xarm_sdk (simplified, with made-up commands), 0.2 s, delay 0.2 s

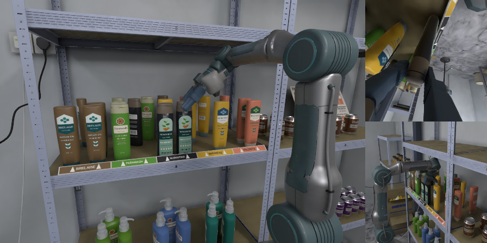R 437 181 1216, 2 67 -74, -100 1 -1, 39. Base. Camera -295 415 1333, 93 -29 -22, -29 -96 1
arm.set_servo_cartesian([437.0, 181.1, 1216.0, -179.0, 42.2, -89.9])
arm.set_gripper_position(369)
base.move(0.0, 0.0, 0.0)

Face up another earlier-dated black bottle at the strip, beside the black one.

arm.set_servo_cartesian([437.1, 180.2, 1211.3, -178.9, 42.2, -89.9])
arm.set_gripper_position(277)
